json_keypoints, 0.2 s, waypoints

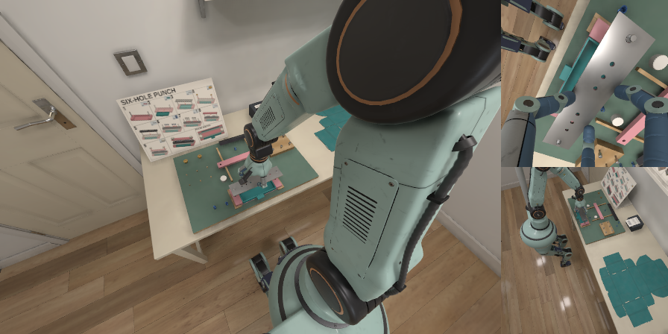R 327 11 894, 2 1 -100, 100 -1 2, 66, tips 0 -22 144, 39 31 147, -40 31 147. Base. Head -26 56. Camera 39 179 1469, 51 -25 -83, -44 -90 0
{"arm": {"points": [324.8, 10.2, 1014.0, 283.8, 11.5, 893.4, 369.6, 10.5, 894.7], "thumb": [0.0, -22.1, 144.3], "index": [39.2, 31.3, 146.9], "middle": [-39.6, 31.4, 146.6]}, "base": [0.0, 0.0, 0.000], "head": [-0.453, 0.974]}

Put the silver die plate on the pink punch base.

{"arm": {"points": [325.6, 9.9, 985.6, 292.5, 10.5, 865.0, 362.6, 10.6, 866.2], "thumb": [0.0, -8.8, 137.9], "index": [39.2, 22.5, 146.8], "middle": [-38.4, 22.4, 146.2]}, "base": [0.1, 0.3, 0.000]}
